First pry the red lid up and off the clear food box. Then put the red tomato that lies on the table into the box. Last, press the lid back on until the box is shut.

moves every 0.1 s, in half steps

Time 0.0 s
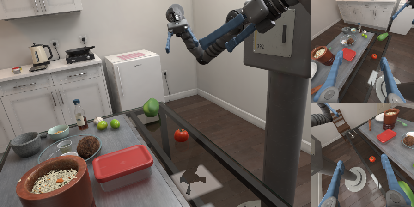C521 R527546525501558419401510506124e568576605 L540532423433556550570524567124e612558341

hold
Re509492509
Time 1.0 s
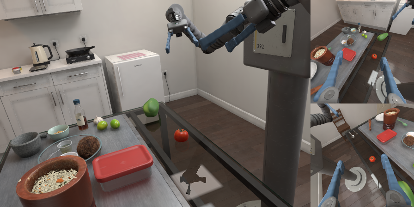C521 R527546525501559419401510506124e578562616 L540532423433555550570524567124e612558342

Re528452525
Re526454524
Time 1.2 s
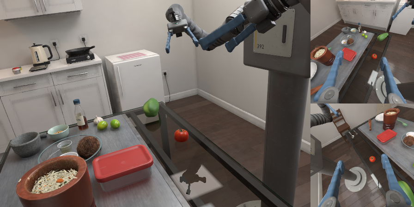C521 R527546525501559419401510506124e580558618 L540532423433555550570524567124e612558342

Re525454521
Re524454519
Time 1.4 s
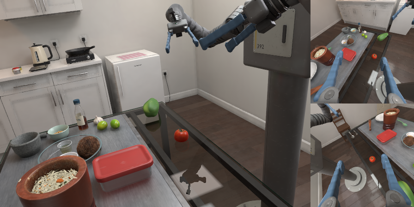C521 R527546525501559419401510506124e583553620 L540532423433555550570524567124e612558342

Re523454518
Re522456515 L500500500500500500460
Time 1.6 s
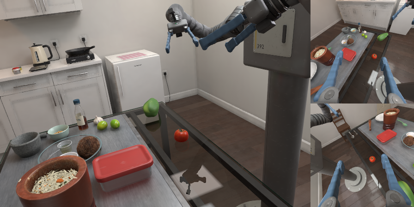C521 R527546525501559419401510506124e585549622 L540532423433555550570524567124e612558342

R479516488494506504500 L487514494509496495460
R451538469483514507500e513522495 L470534488521492488460
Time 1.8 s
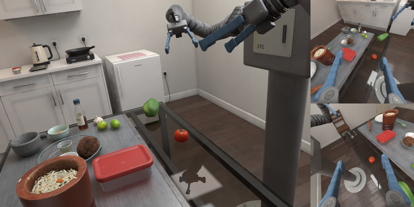C521 R525548524499557418401509508124e586546623 L539533422434555551570522568124e612558342

R426558455474522512500e513542491 L456552481531488482500
R416564448471526515500 L450558480534486481460
